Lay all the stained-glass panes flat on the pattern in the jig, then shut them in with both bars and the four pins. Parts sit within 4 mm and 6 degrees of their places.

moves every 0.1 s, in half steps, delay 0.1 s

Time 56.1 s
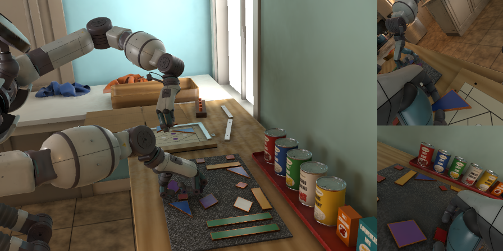C521 R487658520500598517600499505029t524524633i525592635m509554593e374593432 L472644621503600503516496599004t525463633i527425635m508453584e399562716

L483560514494490523500e507564516
L493540504e506548511
L499520501e501530507
Re501496501 L500506500500500500500e501512501
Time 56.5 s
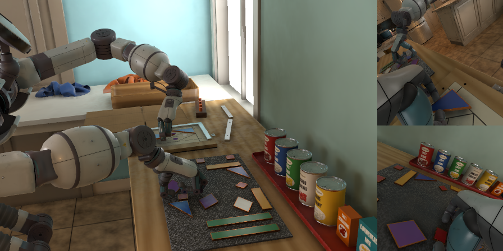C521 R487658519500598517600499505029t524524633i525592635m509554593e374594432 L470654622493600501512500599004t525463633i527425635m508453584e400572719

hold
hold
hold
hold
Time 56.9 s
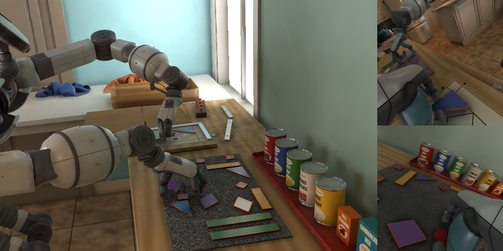C521 R487658519500598517600499505029t524524633i525592635m509554593e374593432 L470654622493600500512500599004t525463633i527425635m508453584e400573719

L500502500
L500506500499498501500
L501512501494498503500
L504514501493498504500
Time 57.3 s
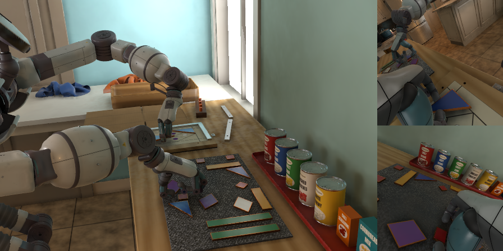C521 R487658519500598517600499505029t524524633i525592635m509554593e374593432 L470655622492600499511502599004t525463633i527425635m508453584e400574719

L504512501493498504500
L503508500
L500504500499498501500
hold
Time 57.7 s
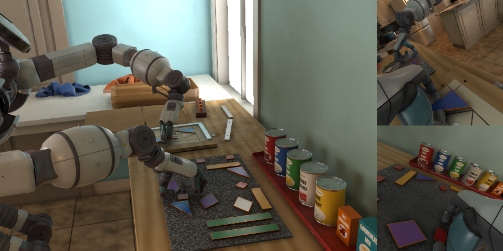C521 R487658519500598517600499505029t524524633i525592635m509554593e374593432 L470657622490599495510506599004t525463633i527425635m508453584e400578720

hold
hold
R500502500t500501500i500498500 L500502500t501491496i502510495
Rt500504500i500495500 Lt501497499i501504499
R500502500t500504500 L500502500t500501500i500500501
